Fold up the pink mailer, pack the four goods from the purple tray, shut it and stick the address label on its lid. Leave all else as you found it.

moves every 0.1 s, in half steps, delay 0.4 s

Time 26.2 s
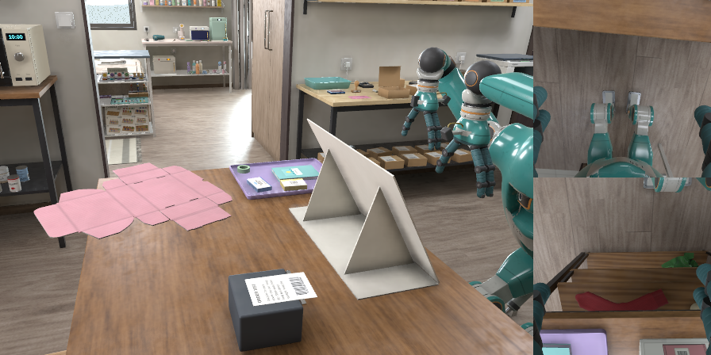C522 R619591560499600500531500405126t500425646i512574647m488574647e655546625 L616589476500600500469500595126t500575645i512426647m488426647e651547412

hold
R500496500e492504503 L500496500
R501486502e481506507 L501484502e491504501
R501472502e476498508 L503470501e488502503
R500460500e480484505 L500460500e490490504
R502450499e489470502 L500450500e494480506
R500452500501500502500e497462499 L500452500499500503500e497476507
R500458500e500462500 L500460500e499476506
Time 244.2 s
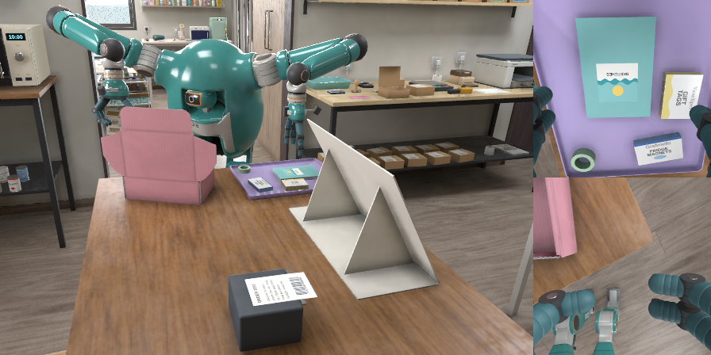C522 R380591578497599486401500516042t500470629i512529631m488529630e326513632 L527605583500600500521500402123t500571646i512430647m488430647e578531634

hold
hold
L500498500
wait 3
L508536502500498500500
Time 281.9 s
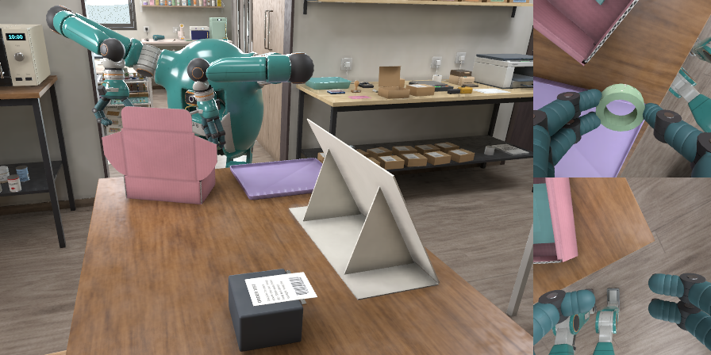C522 R380591578497599486401500516042t500470629i512529631m488529630e326513632 L458601573516598509454500589035t500526645i512475646m488474647e526542575

L427506454498548501500
L430504456498546501500
L457502472498528501500
hold
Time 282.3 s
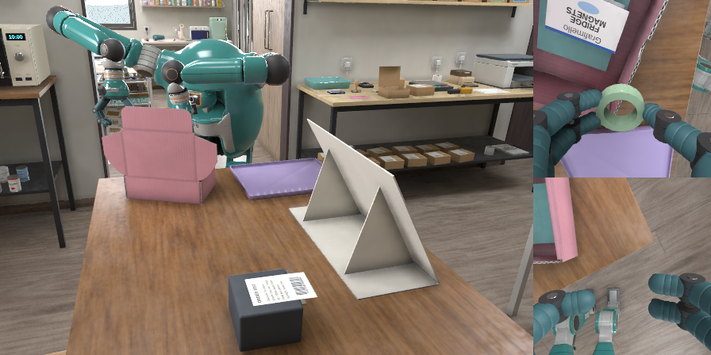C522 R380591578497599486401500516042t500470629i512529631m488529630e326513632 L442602562518598502489499599035t500526645i512475646m488474647e508543572

Lt500486496i500510497m500512497
Lt500488497i500508498m500510498
L500502496
L498520482500502500500
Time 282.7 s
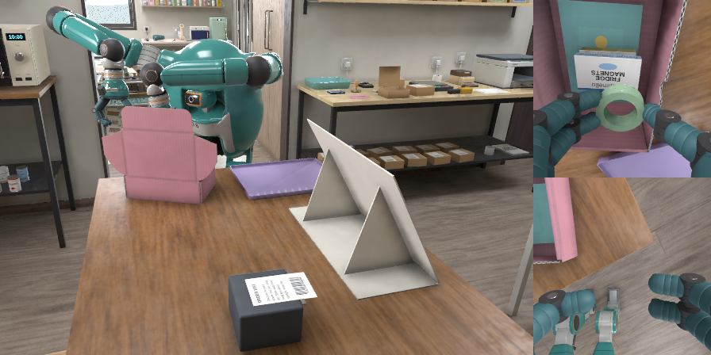C522 R380591578497599486401500516042t500470629i512529631m488529630e326513632 L430602554518598498515500599035t500526645i512475646m488474647e493544572

L497542472
L498556478
L499558491
L499546498
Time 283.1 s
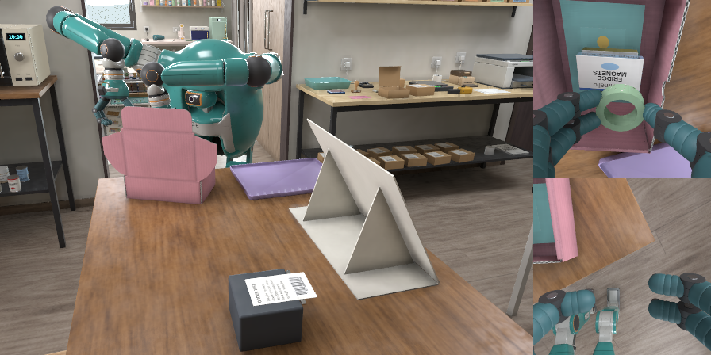C522 R380591578497599486401500516042t500470629i512529631m488529630e326513632 L430603554517598497515500599035t500526646i512475647m488474647e493544572

L500528500
L500512500
L500504500
L500502500t500487496i500509498m500511497
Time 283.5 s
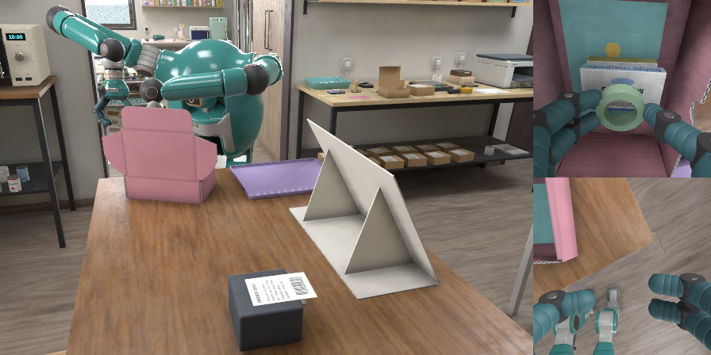C522 R380591578497599486401500516042t500470629i512529631m488529630e326513632 L430613550517598497516500599035t500526646i512475647m488473647e491550572

Lt500486495i500510497m500513496
Lt500488497i500508498m500510498
Lt500496499i500503499m500503499
L500500500t500501500i500499500m500499500
Lt500502500i500498500m500498500
Lt500503500i500497500m500497500
Lt500504500i500496500m500496500
Lt500508500i500492500m500492500
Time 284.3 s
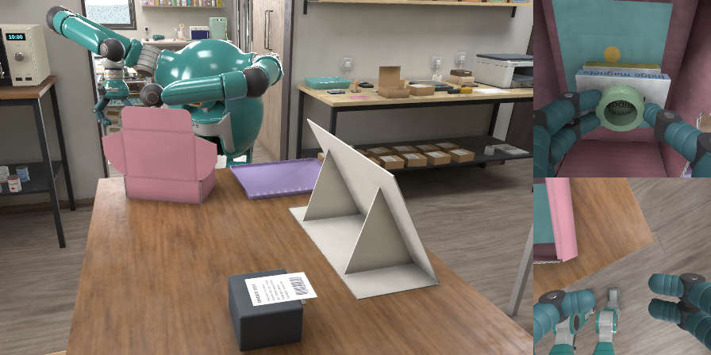C522 R380591578497599486401500516042t500470629i512529631m488529630e326513632 L430617550517598497516500599035t500526645i512475646m488474647e491552572

Lm500494500
Lm500497500
Ri500501500 Li500498500
Rt500491505i500510506m500510506
Rt500468509i500534511m500534511
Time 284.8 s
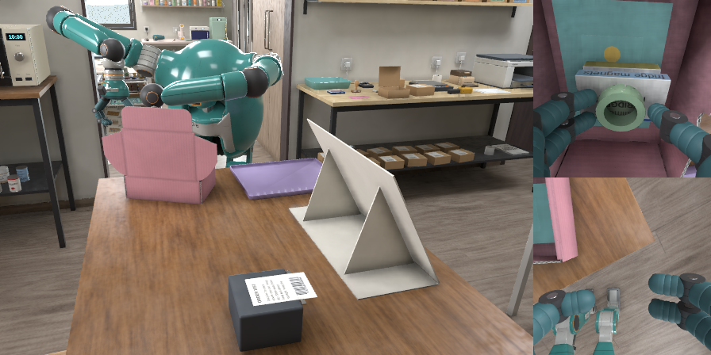C522 R380591578497599486401500516042t500470629i512529631m488529630e326513632 L430617550517598497516500599049t500533646i512468647m488467647e491552572

Rt500446504i500558505m500559505
Rt500442493i500561493m500561493
Rt500459488i500540488m500540488
Rt500478489i500521488m500520489
Rt500490494i500508494
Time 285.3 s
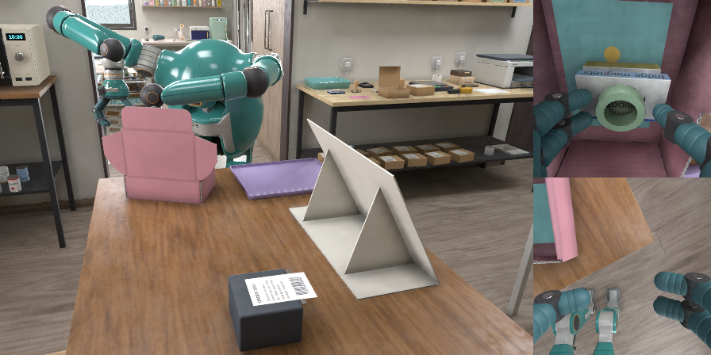C522 R380591578497599486401500516063t500460635i512540637m488539637e326513632 L430617550517598497516500599054t500536646i512465646m488465647e491552572

hold
R500498500499502498500t500504504i500494503m500494503 L500494500t500496500i500504500m500505500
R504492491501510497500t500512510i500487508m500487508 L500470500t500495500i500505500
R507486484501520494500t500512510i500487508m500487508 L502442499500498500500t500495500m500505500
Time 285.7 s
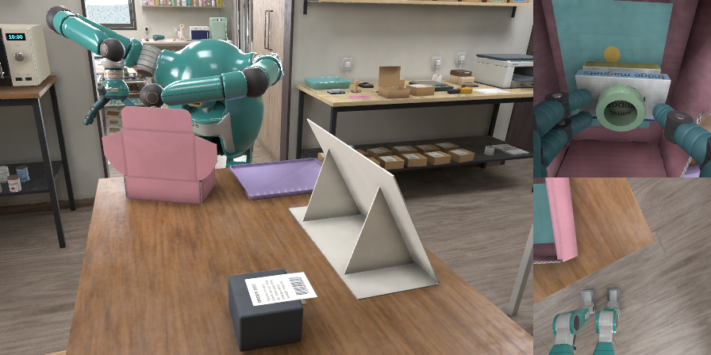C522 R380591578497599486401500516126t500402628i512598631m488598631e326513632 L430617550517598497516500599054t500536646i512465646m488465647e491552572

R510482482502524492500t500512509i500488508m500488508 L512424500499486503500t500495500i500505500m500505500
R509482480502526492500t500512508i500487508m500488508 L521420499498474504500t500496499i500502499m500503499
R507482481501524494500t500512508i500489508m500489508 L532438499496462505500t500488497i500509498m500510498
R507484481501524494500t500510507i500489507m500489507 L539458499495452508500t500497499i500502499m500503499
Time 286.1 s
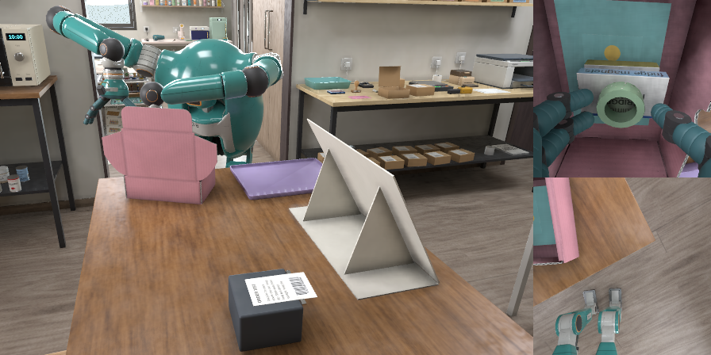C522 R380590577498599486402501519126t500403630i512595633m488595633e326513632 L430614550517598497516500599049t500534646i512468647m488468647e491551572

R509484480500526493500t500509505i500489504m500488504 L542472500495448508500t500491498i500507499m500507498
R509482480502526492500t500510502i500486502m500485502e504504491 L541478498495446508500t500504502i500498502m500497501
R507484481502524492500t500509501i500489501m500488500e503508489 L541480498495446508500i500498501
R506486480503524493500t500506500i500488500m500489500e507500489 L542480500495448508500
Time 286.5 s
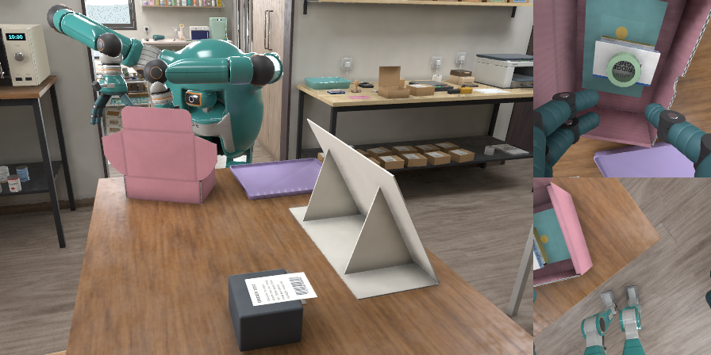C522 R382586573501599488407505537126t500417641i512581642m488581643e328512630 L434599550515599498498503600037t500527645i512472646m488473646e497543572

R506486480501524494500t500504500i500488500m500489500 L542480500497448507500
R506486480501526494500t500509500i500489500m500489500 L542482500497448507500t500501500m500499500
R505488478502526492500t500509500i500489500m500489500 L542480500497448507500e550484512
R504490476502524492500t500510500i500488500m500489500 L541480498498448508500e548482513
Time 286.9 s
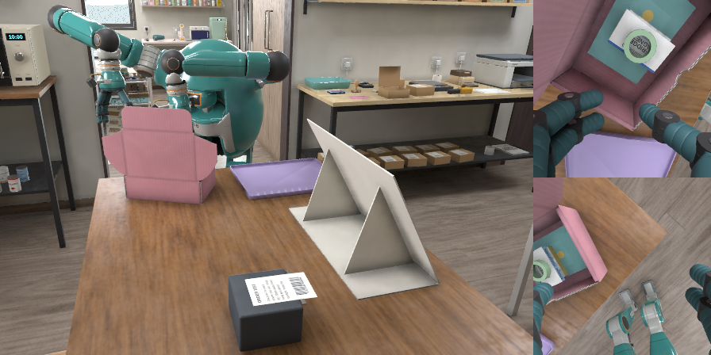C522 R384583569504599488415510553122t500428646i512568647m488566647e329512628 L442594550510599499463505593031t500524644i512475646m488476646e509540572

R504490476503524493500t500508500i500488500m500489500 L539480499500448507500
R504492476503526493500t500509500i500488500m500489500 L542478500500446507500
R504494476503524493500t500509500i500488500m500488500 L542480500500448507500
R503492475503524493500t500510500i500488500m500488500 L541480498501448506500
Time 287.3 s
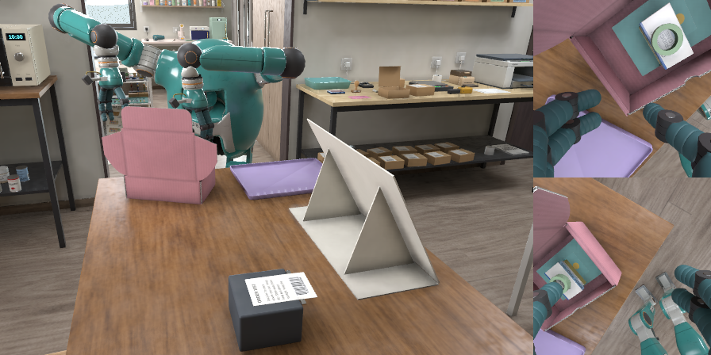C522 R385580565506599489428512568100t500437646i512554647m488553647e332512625 L451590550505600498430505571037t500528646i512473646m488474647e520537574

R500494474503526493500t500510500i500488500m500488500 L538482497503448508500
R500496474503526493500t500510500i500495500m500495500 L537482496503446508500
R500496474504524495500t500509500i500495500m500495500 L532482492503446508500
R502496473506524494500t500512500e516496488 L526484489504448507500
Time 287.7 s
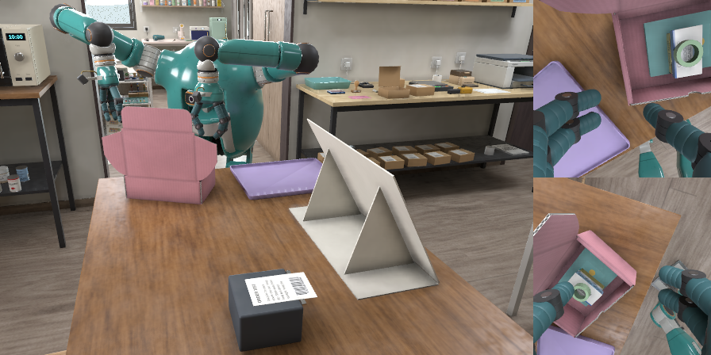C522 R386578559510599489444514582073t500449646i512539647m488539647e334511623 L461584550499600498406500534037t500528646i512473646m488473647e530535578

R502498473505524492500t500508500i500499500m500499500 L521486485504448507500e517488513
R499498472503526493500t500509498i500492498m500492498 L517488478504448507500
R499498475503526493500t500504500i500499500m500499500 L510488475504448507500
R500498474503524493500t500507498i500495499m500495499 L505492471507448507500
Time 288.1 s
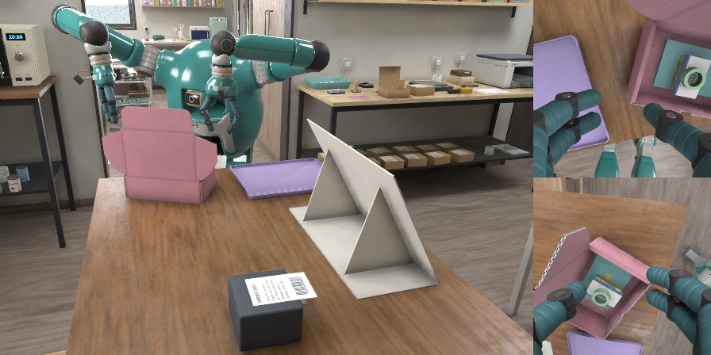C522 R387577554512599490461514591052t500460646i512529647m488530647e336512620 L469580549494600498400494494037t500528646i512473646m488473647e539533582

R501498471503524493500t500501501i500503501m500503501 L499492468507448507500
R499496472506526494500m500502500 L494494464507448507500
R500496474506526494500 L489496460507448507500
R500498474503524493500 L485496457507448507500
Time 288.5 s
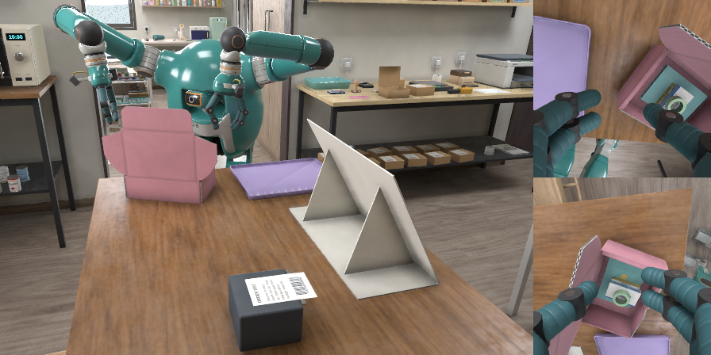C522 R387576548515598490478513597038t500470645i512525646m488525646e339512617 L472578545489599499409490460037t500528646i512473646m488473647e541532584

R499498472503524493500 L485496457507448507500
R500498474503522493500 L485496457508448509500
R499498484502514496500 L485496457510448508500
R500500496 L486498462509454506500e473494491
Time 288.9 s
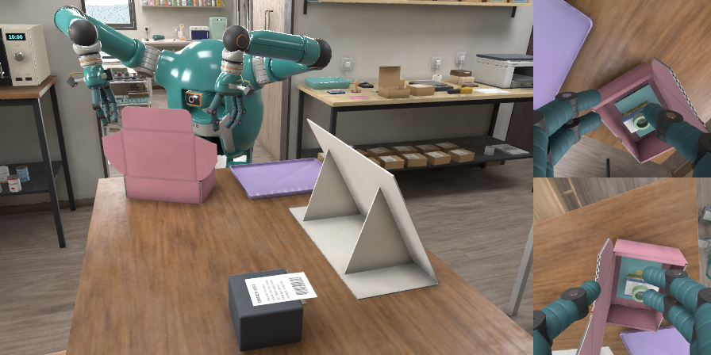C522 R387575543518598491498510599037t500472646i512526647m488526647e342513613 L472576538484599499432488427037t500528646i512473646m488473647e539532582

L491498477502472503500
L497498492498490501500
L502500499500498500500
hold
